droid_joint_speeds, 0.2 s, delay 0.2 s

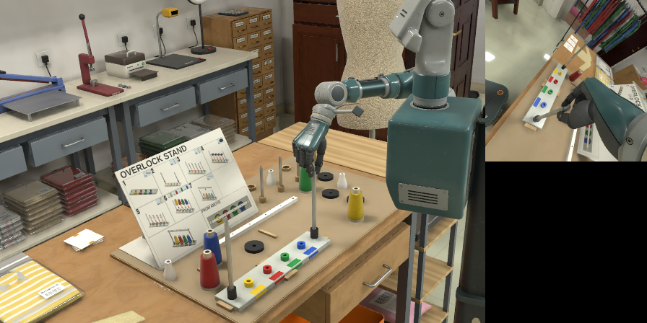R joints 68 76 -68 130 102 -60 -26, 379 -147 244, 1 0 -100, 25 97 1, 5, tips 17 31 125, 16 58 126, 7 44 69, -10 41 62, -22 40 56. Torso joints 768. Base. Camera -174 1250 941, 44 -80 -40, -89 -46 -6

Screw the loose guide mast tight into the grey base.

[0.00, 0.00, 0.00, 0.00, 0.00, 0.00, 0.00, 1.00, -0.036, 0.033, 0.000, 0.026, -0.028, 0.001, 0.000, 0.000, 0.000, 0.000, 0.000, 0.000, 0.000, 0.000, 0.000, 0.000, 0.000, 0.000, 0.00]
